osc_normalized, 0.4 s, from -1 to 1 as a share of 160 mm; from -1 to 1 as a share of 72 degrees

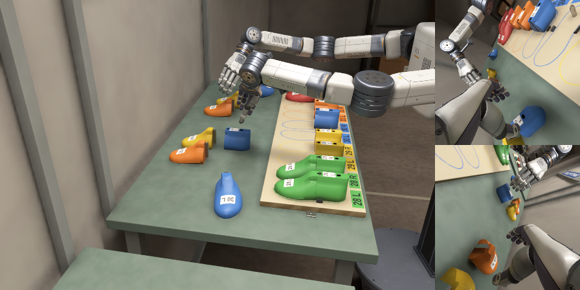R 766 -227 95, 46 -5 -89, 13 99 0, 85, tips 15 -3 124, 21 96 125, 4 97 125, -12 97 122, -28 97 106. L 706 70 97, 33 -9 -94, 29 96 2, 65, tips 15 -7 124, 21 -86 126, 4 -86 125, -13 -87 122, -28 -89 109. Base. Camera 743 1254 585, 5 -89 -45, -100 -4 -2

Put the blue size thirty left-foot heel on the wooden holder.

[0.126, 0.018, -0.166, -0.002, -0.001, 0.006, -0.77, 0.000, 0.000, 0.000, 0.000, 0.000, 0.000, 0.000, 0.000, 0.000, 0.000, 0.000, 0.000, 0.000, 0.000, 0.000, 0.107, 0.055, -0.140, -0.003, -0.005, 0.010, -0.35, 0.000, 0.000, 0.000, 0.000, 0.000, 0.000, 0.000, 0.000, 0.000, 0.000, 0.000, 0.000, 0.000, 0.000, 0.000, 0.000, 0.000, 0.000]
